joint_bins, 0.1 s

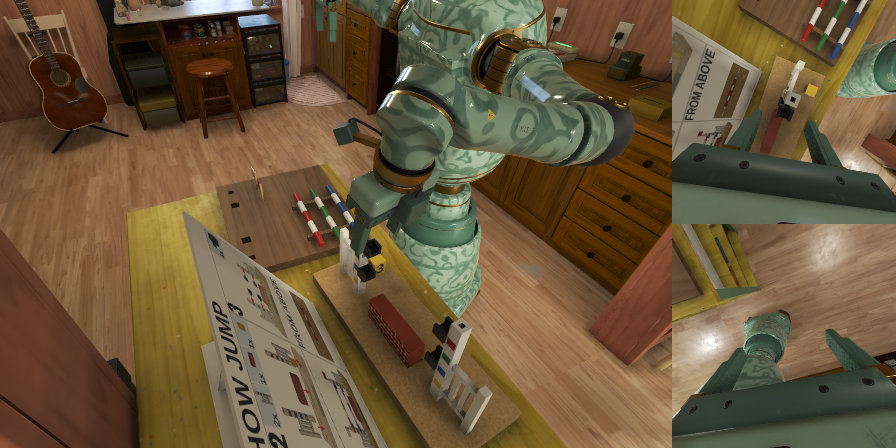R joints 124 58 -75 128 -110 139 -157, 337 -237 286, 0 0 -100, 0 -100 0, 110. L joints 107 73 -82 76 145 -125 -22, 494 501 196, 7 -22 -97, -95 -32 0, 60. Torso joints 275. Base. Camera 675 860 559, -24 -72 -65, -95 32 -1

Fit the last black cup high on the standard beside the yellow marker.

128 128 128 128 128 128 128 255 128 134 128 139 122 139 150 139 128 128 128 128
